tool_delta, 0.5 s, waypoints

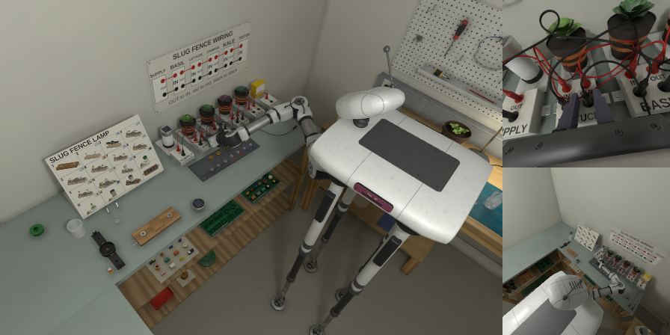R -118 1258 1269, -60 57 57, 70 1 72, 24. Base. Camera 2166, 7 76 65, 100 -9 0

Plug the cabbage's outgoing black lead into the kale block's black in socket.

R516515372523472479500 B500500500
